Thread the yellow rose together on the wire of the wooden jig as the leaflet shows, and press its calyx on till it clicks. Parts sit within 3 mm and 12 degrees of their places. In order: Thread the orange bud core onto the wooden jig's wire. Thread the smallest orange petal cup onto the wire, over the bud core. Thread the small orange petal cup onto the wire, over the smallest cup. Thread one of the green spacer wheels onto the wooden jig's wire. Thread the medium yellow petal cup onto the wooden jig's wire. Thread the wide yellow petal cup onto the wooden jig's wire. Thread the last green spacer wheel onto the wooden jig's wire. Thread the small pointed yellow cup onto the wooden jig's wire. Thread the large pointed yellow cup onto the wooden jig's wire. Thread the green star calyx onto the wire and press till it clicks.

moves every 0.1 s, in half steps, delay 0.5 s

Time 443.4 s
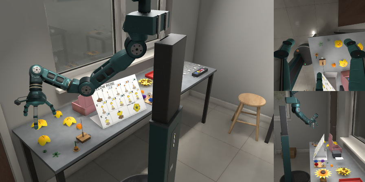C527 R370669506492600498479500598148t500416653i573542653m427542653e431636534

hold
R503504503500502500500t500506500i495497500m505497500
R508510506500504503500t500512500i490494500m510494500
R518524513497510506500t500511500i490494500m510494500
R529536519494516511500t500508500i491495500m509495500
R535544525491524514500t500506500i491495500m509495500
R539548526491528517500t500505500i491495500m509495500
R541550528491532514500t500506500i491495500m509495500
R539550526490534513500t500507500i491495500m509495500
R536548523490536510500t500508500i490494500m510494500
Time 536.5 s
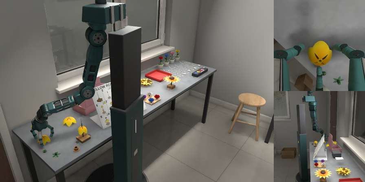C527 R347740551500600500596500472093t500445652i547527652m452527653e422661569

Rt500505500i496497500m504498500
Rt500505500i496498500m504498500
Rt500505500i496498500m504497500
Rt500505500i496498500m505497500
Rt500505500i496497500
Rt500504500i496497500m505497500
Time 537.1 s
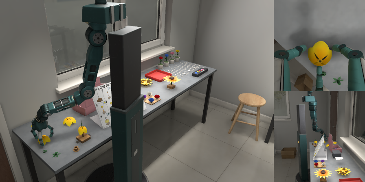C527 R347740551500600500596500472084t500451652i543525652m456525653e422661569

Rt500501500i498499500m502499499
Rt500504499i494497499m507496498
Rt500507499i491495498m509495498
hold
Rt500506499
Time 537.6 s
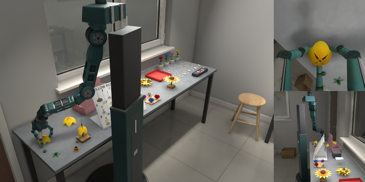C527 R347740551500600500596500472069t500459652i538522653m462522653e422661569

hold
hold
R500490500
R503478500
R508458500
R520440503499502501500
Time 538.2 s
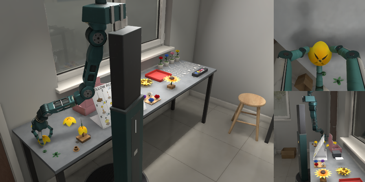C527 R347740551500600500596500472066t500460652i536521652m464521652e422661569

R539426507498504504500
R561422509498506504500
R573424511498508504500
R579426514500510503500
R582430514499512501500
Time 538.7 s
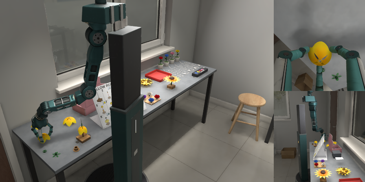C527 R348734551500600500596500472065t500460652i536521652m464521652e424661570

R584432514499514501500
R586436513499514499500
R590440511500514497500
R592444510502514496500
R594450510500512494500i495496499m506495499
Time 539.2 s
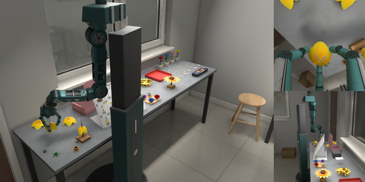C527 R365715554495600499594504466065t500460652i535520652m465520652e441663576

R596464506502510493500i495496499m506495499
R596478503502508493500i495496499m505495499
R588492500502506493500i495496499m505495499
R574502500502504496500i496496499m505495499
R548510499502502496500i496496499m505495499
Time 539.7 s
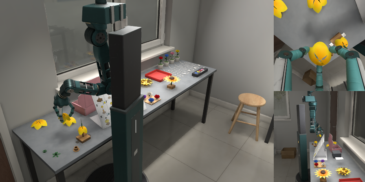C527 R387699557495600499589504455064t500460652i535520652m465520652e455662586

R524512499i496495499m505495499
R510510499i496495499m504495499
Ri496495499m504495499
R501502499t500506498i496495499m504495498
Ri496495499m504495498
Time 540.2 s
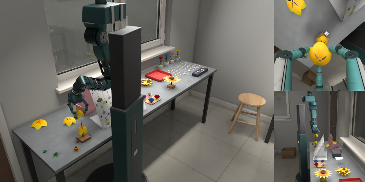C527 R409695558499600500587501450063t500460652i535520652m465520652e458659601

Ri496495499m504495499
Ri496495499m504495499
R500502500i496495499m504495499
R500508500i496495499m505494499
R500520503i496495499m505494499
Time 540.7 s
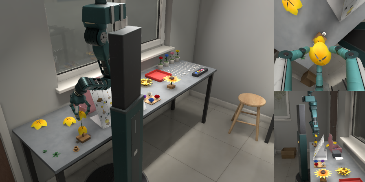C527 R411697557500600500586500450063t500461652i534520652m465520652e457658603

R501536504i496495499m505494499
R501548504i497495499m504494499
R500544503i497495499m504494499
R500536500i497495499m504494499
R500526500i497495499m504494499
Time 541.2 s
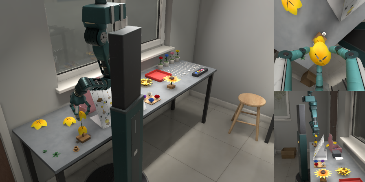C527 R411698557500600500586500450063t500461652i534520652m465520652e457658604

R500522500i497495499m504494499
R500516500i497495499m504494499
R500514500i497495499m504494499
R500508500i497495499m504494499
Ri497495499m504494499
